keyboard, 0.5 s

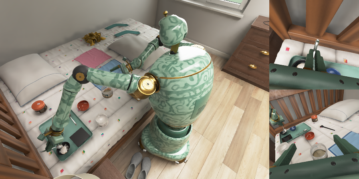R -150 712 744, -90 32 -31, -32 0 95, 110. L -480 815 232, -46 74 -50, -74 0 68, 7. Base. Camera 923, 2 76 65, 100 -2 0

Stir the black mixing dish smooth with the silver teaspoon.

L> d13 f12 s12 k1 q1 j1 x7
